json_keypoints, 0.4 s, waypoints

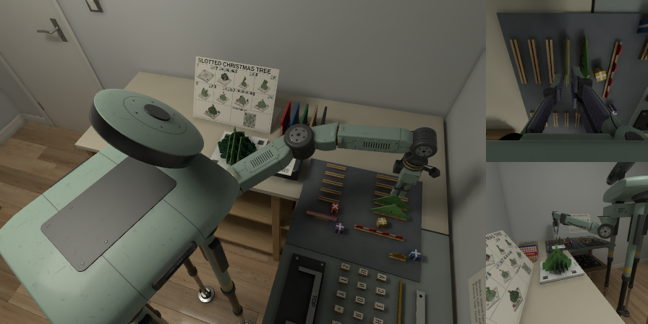R 700 -466 126, 0 0 -100, -95 -32 0, 14. Base. Camera -85 -498 1097, 45 45 -77, 63 -77 -9
{"arm": {"points": [699.6, -466.6, 245.5, 715.7, -460.9, 125.5, 683.6, -471.9, 125.5]}, "base": [0.0, 0.0, 0.000]}

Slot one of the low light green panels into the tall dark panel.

{"arm": {"points": [700.3, -465.7, 216.7, 716.4, -460.0, 96.7, 684.3, -471.0, 96.7]}, "base": [0.2, 0.0, 0.000]}
